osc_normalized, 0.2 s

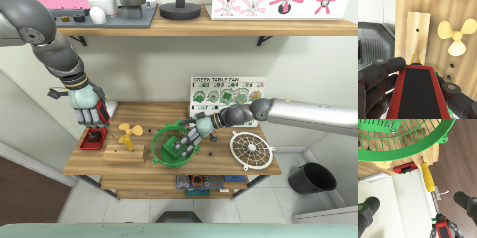R 462 -5 213, 2 86 -51, -97 13 19, 90, tips 0 -56 145, 23 103 129, 0 52 147, -23 103 129. L 450 278 323, 0 0 -100, 100 2 0, 35, tips 0 26 144, 23 -23 146, 0 -27 146, -23 -26 146. Base. Head 0 50. Camera 132 0 700, 64 0 -77, 0 -100 0

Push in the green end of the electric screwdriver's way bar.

[-0.037, -0.038, 0.115, 0.377, -0.175, 0.071, -0.33, 0.000, -0.023, 0.004, 0.000, 0.000, 0.000, 0.000, -0.029, -0.002, 0.000, 0.000, 0.000, -0.003, -0.219, 0.144, 0.000, 0.000, 0.000, 0.68, 0.000, 0.000, 0.000, 0.000, 0.000, 0.000, 0.000, 0.000, 0.000, 0.000, 0.000, 0.000, 0.000, 0.000, 0.000, 0.000, 0.000]
